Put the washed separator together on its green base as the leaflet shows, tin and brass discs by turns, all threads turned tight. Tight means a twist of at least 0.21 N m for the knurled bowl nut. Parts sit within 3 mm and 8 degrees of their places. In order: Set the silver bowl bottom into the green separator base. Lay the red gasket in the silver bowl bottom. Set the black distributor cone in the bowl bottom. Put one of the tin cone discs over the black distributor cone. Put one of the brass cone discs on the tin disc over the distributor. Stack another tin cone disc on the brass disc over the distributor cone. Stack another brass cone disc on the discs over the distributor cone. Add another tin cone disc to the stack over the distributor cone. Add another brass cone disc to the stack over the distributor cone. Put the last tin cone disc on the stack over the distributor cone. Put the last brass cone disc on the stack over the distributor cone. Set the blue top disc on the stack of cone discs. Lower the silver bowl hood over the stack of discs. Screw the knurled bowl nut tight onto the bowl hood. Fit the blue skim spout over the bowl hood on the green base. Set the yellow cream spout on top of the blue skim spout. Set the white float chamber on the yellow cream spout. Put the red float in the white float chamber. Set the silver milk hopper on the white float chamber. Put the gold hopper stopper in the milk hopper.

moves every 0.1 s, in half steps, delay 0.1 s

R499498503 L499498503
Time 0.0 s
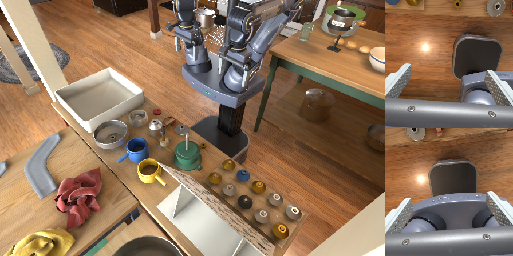C546 R495642503500600500432500573110e483577580 L543639449500600500432500573110e600581502

B501503500
R501500502 B504511501
B509522502
B514533503
B517542504
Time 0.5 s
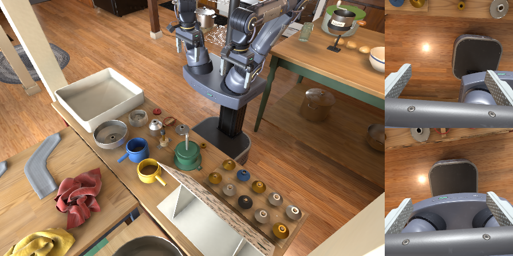C546 R497642497500600500431500573110e484577576 L545638443500600500431500573110e601581498

B520551504
B522556505
L503500501 B524561505
B526564506
B526563506
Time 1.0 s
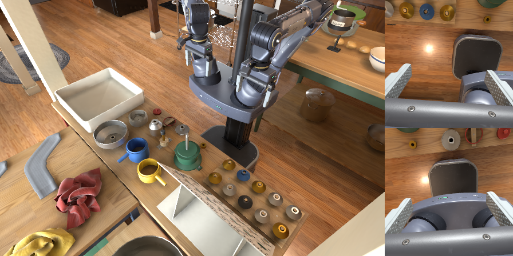C546 R510642468500600500430500572110e495577548 L559639415500600500430500571110e613581472

B525562506
B523558505
B521553504
B518544504
B514535503
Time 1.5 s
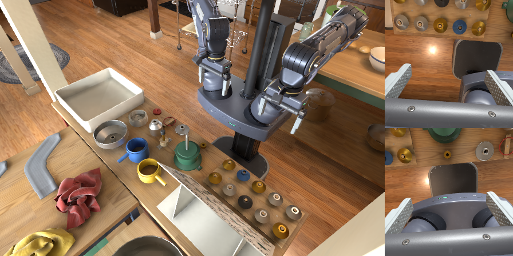C546 R524642436500600500429500570110e507577516 L574639384500600501429500570110e627581443

B510525502
R499498506 B505514501
hold
hold
hold
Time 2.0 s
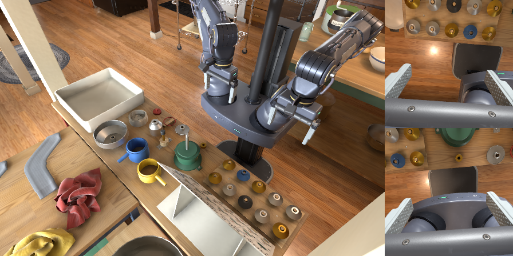C546 R528642428500600500428500570110e512577505 L578639376500600500428500570110e632581432

hold
hold
hold
hold
R491510511500496500460 L492512496500504500462
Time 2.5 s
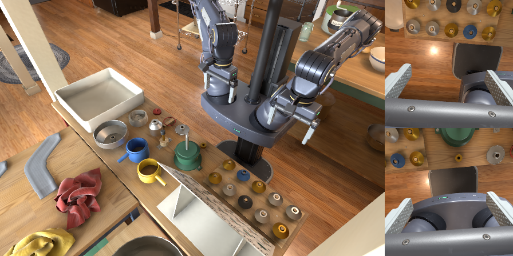C546 R528642428500600500428500570110e512577504 L578639376500600500428500570110e632581432

R478524520500492500460 L485532489500510500500
R463548531500486500460 L475560481500520500500
R455570536500480500500 L471580476500530500500
R451584541500474500500 L467594474498536501500
R453584540500470500460 L467596474498536501500
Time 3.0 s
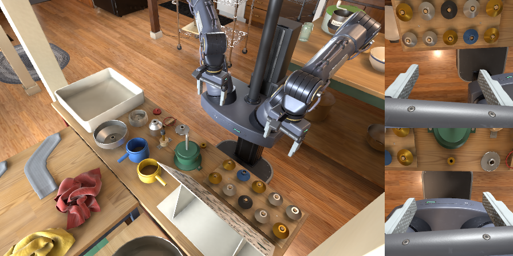C546 R520654434500600500421500561091e510577509 L572653371500600501441499581081e628580426

R453586540500470500460 L469598473498538501500
R453588540498470501472 L469598473498538501500
R454586539498470501500 L470596474498536501500
R457584540500470500500 L471596476498536501500
R456586538500470500500 L471596476498538501500
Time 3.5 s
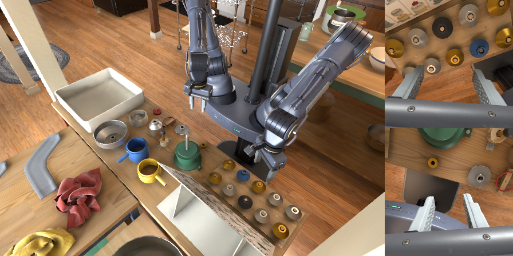C546 R507677444500600500407500537042e506578512 L564679364500600500471500596072e615581412

R454588539500470500500 L470600474500538500500
R456586538500472500500 L471596476500534500500
R457586537500472500500 L474590477498532501500
R457586537498472501500 L479570483498524501500
R459582536498474501500 L485548489498516501500
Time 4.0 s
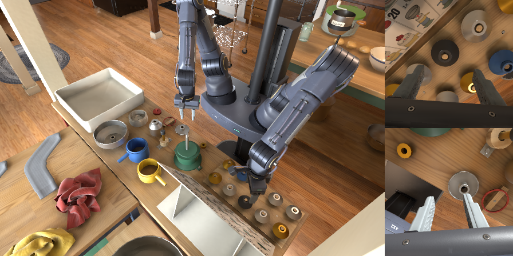C546 R495701453501600500401501511042e499581504 L557704357500600501503499600072e601590394

R469564529500482500500 L492522496
R478546520500490500500
R488522511 L501498502
R496506505499498503500
hold
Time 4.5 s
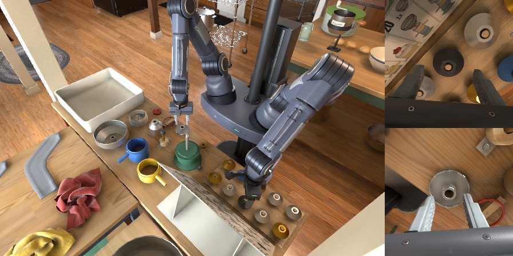C546 R489713459501600500400501499042e491586496 L555709356500600500507500600072e598593389

R503498501500500500500
hold
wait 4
R499498503 L502498503
hold
hold
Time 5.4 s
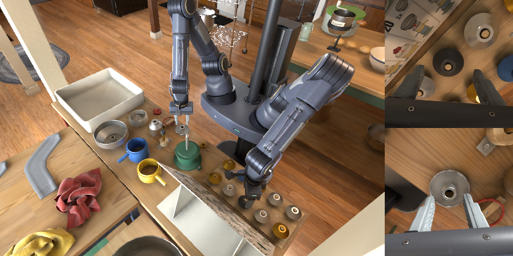C546 R489713459500600500400500499042e492586496 L555709356500600500507500600072e598593389

L501498502
hold
R501510502
R501528502
R501538502
R501532502
R501520502
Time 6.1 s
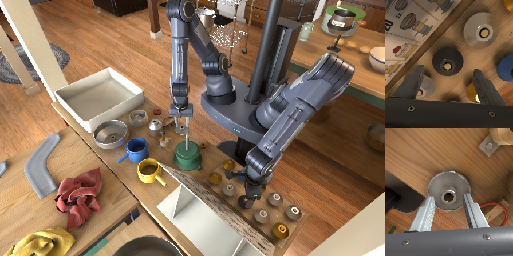C546 R489718459500600500400500499042e490588491 L555709356500600500507500600072e598593389

L501498502
R501502502
hold
R499500503500500500479
hold
R501498502
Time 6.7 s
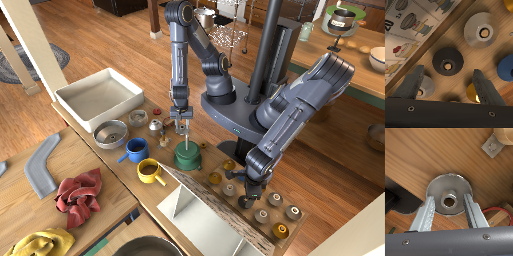C546 R489721459500600500400500498042e489589488 L555709356500600500507500600072e598593389

hold
hold
hold
hold
hold
R501490502500500500496
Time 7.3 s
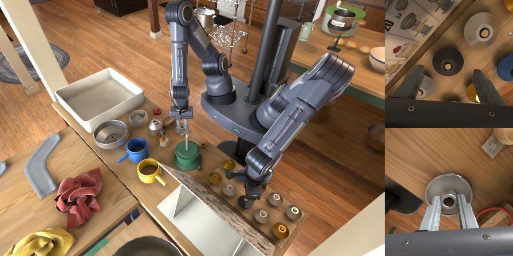C546 R489721459500600500400500499024e489589488 L555709356500600500507500600072e598593389

R500472500
R501446494
R503418483
R505402472
R507400461
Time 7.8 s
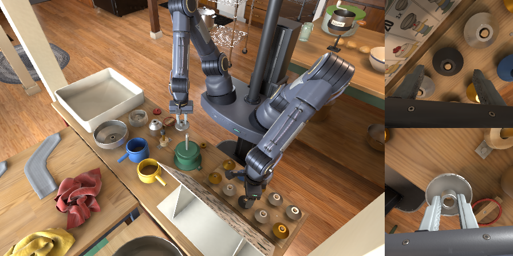C546 R489708456500600500400500499024e493585498 L555708356500600500507500600072e598593389

R510404452
R512406443
R513414438
R514418429
R515426419
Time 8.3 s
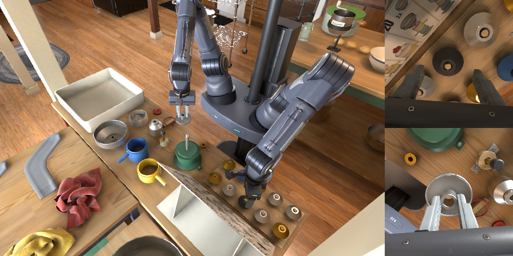C546 R492684442500600500400500498024e499581507 L555709356500600500507500600072e598593389

R516436414
R515454409
R519476404498500501500
R515500416
R511516439
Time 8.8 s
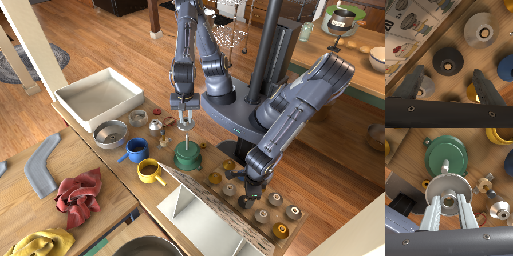C546 R496672418500600500400500499024e499583493 L555709356500600500507500600072e598593389

R506518469
R503510491
hold
R499498503
hold
R499502503
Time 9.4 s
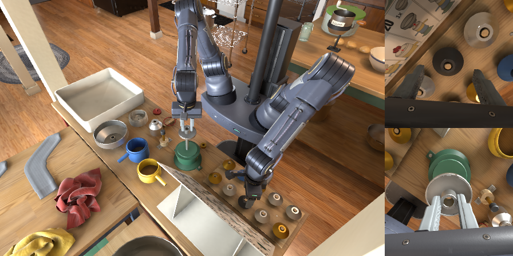C546 R497675412500600500400500498024e499586485 L555709356500600500507500600072e598593389

R499512506
R499530506
R499552506
R499568503
R499578503
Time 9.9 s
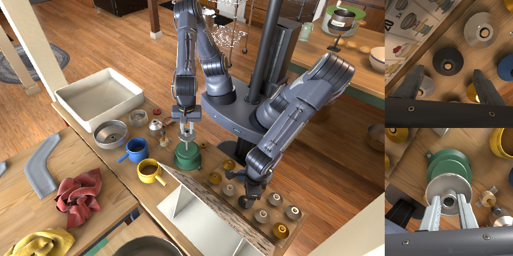C546 R497681413500600500400500499024e498587483 L555709356500600500507500600072e598593389

R501576502
R501568502
R501550504
R499530503
R501516502500500500512
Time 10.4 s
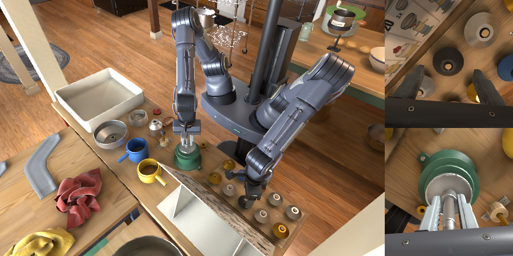C546 R497700413500600500400500499024e496592474 L555709356500600500507500600072e598593389

hold
hold
hold
hold
hold
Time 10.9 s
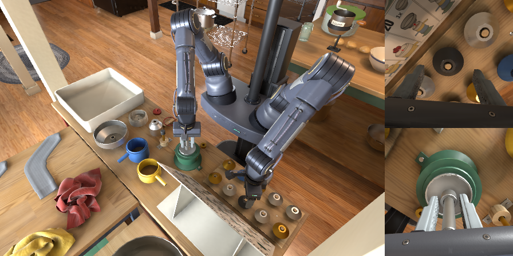C546 R497702413500600500400500499036e496593473 L555709356500600500507500600072e598593389

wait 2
R498492521
R494486543500500500540
R486484571500494500540
R477490586503484501540
R470498597511460502540
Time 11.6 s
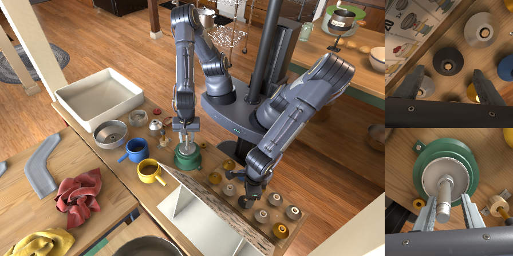C546 R496700420500600500400500497036e495589480 L555709356500600500507500600072e598593389

R465506600517436503540
R463512594519422506537
R459516595521414510500
R456518591520410515500
R454520588518408519500
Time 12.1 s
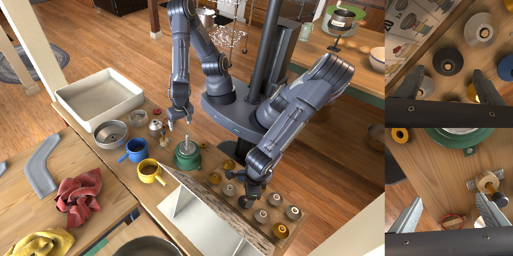C546 R486702445492599512417500445084e491587492 L555709356500600500507500600072e598593389

R453524584514410520500
R453528579512412521500
R460528565506424520500
R468526552504434519500e505496504
R472524541501442516500
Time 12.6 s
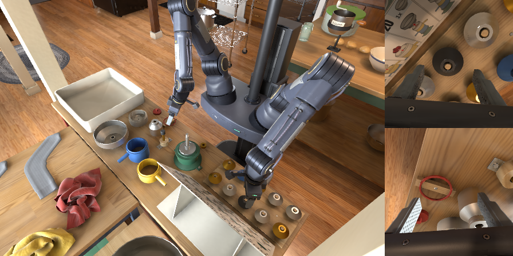C546 R474708465466594507480500402084e492585499 L555708356500600500507500600072e598593389

R482526530501452512500
R488524521500464510500
R494514509499478506500
hold
hold
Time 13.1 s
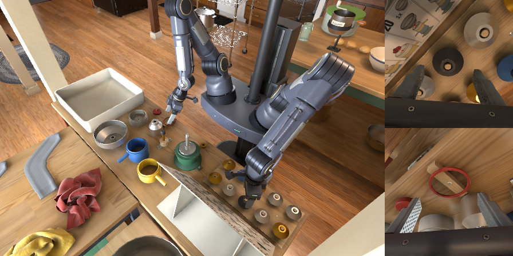C546 R470715472458590493518500402084e488587499 L555709356500600500507500600072e598593389

hold
R499508498
R499516498498500501500
R499522498
R500522500
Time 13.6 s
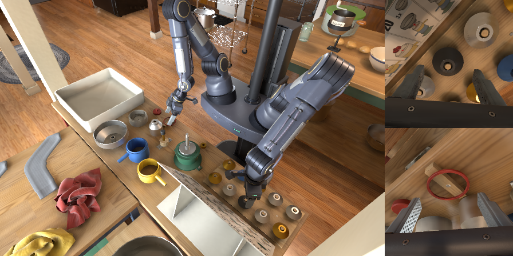C546 R469717471457590492519500402084e486589497 L555709356500600500507500600072e598593389

R501522502
R501518502
R501510502
hold
hold
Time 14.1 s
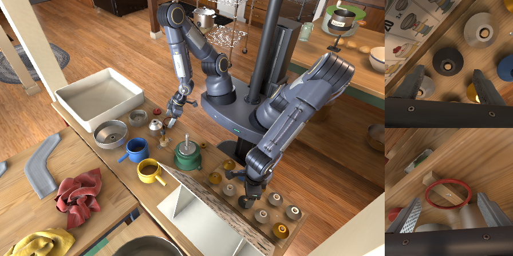C546 R469721471457590492519500402084e481593493 L555709356500600500507500600072e598593389

R501500502500500500479
hold
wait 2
R501498502
hold
R501496502
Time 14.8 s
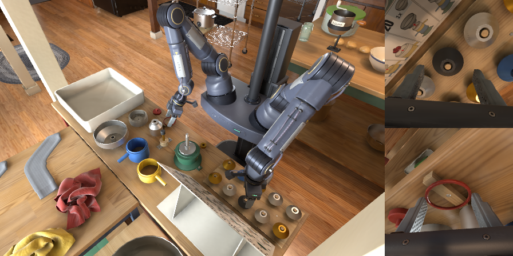C546 R469721471457590492519500402066e481593493 L555709356500600500507500600072e598593389

R500480500501500502500
R501458497
R507430485
R516412467
R523408450
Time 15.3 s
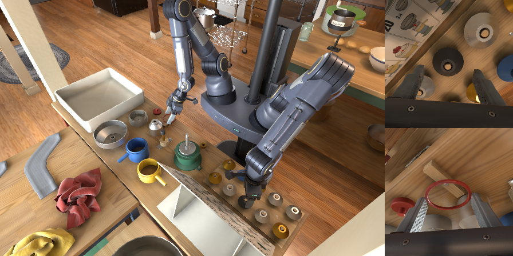C546 R470713470457590492519501402066e490586499 L555709356500600500507500600072e598593389

R529410436
R533420428
R535428427
R537432421
R539436419
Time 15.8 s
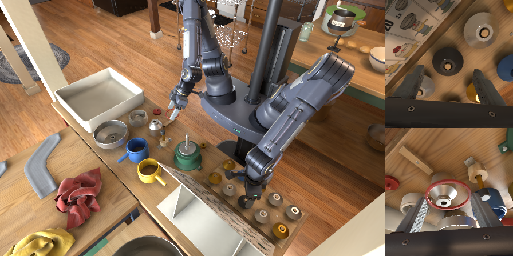C546 R477691453457590492519500402066e502579509 L555709356500600500507500600072e598593389

R540442414
R540448411
R540454407
R541462405
R541482408
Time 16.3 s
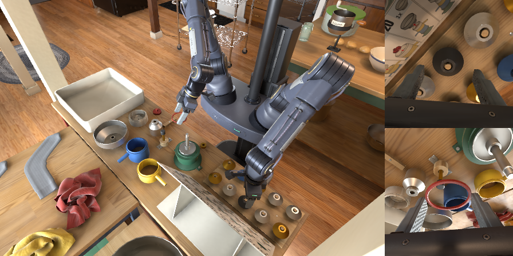C546 R487676430457590492519501402066e504580499 L555709356500600500507500600072e598593389

R538504415
R526540443
R512574472
R503598493497500499500
R501604502
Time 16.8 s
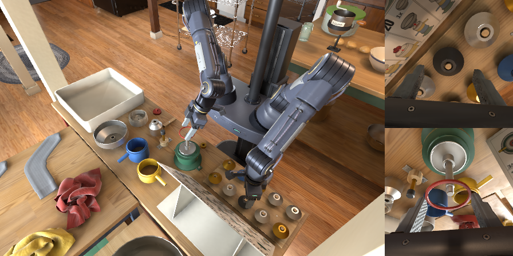C546 R495682412457590493519501402066e506585480 L555709356500600500507500600072e598593389

R499584506
R501556504
R499528503
hold
hold
